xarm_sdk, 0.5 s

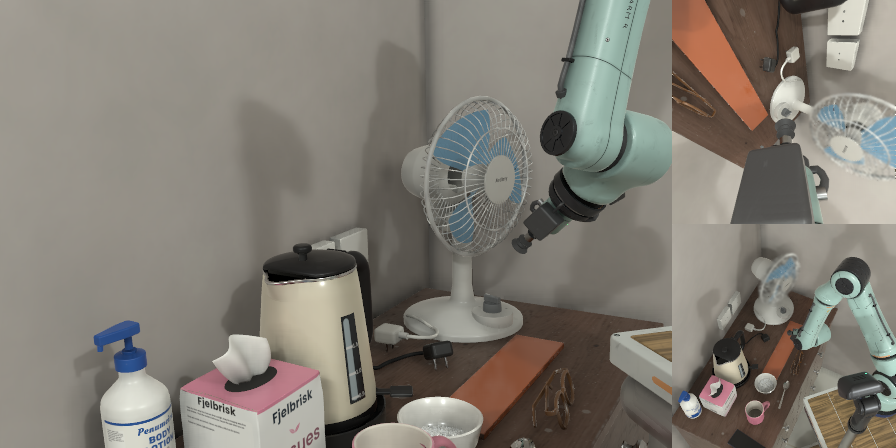R 666 177 213, 62 36 -70, 51 49 71, 40. Camera -176 575 454, 96 -17 -22, -19 -98 -5
arm.set_servo_cartesian([665.5, 177.2, 212.6, 134.5, 7.0, 126.7])
arm.set_gripper_position(850)

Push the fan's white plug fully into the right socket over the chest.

arm.set_servo_cartesian([696.1, 192.7, 206.4, 141.7, -12.5, 110.0])
